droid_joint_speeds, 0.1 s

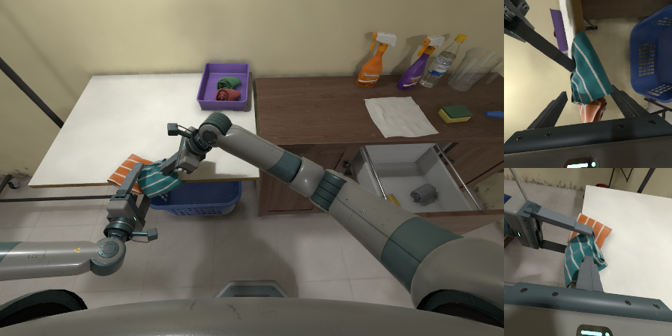R joints 44 -1 -62 88 57 -65 -23, 522 280 849, 0 72 -69, 100 0 0, 0. L joints 34 66 -100 126 -54 -75 27, 496 351 823, 97 2 -24, -24 0 -97, 104. Torso joints 732. Base. Head 0 56. Camera 125 3 1445, 56 0 -83, 0 -100 0

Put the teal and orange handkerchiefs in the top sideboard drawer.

[0.00, 0.00, 0.00, 0.00, 0.00, 0.00, 0.00, 1.00, -0.01, 0.04, 0.00, 0.06, -0.02, -0.01, -0.01, 0.22, 0.000, 0.000, 0.000, 0.00, 0.00, 0.00]
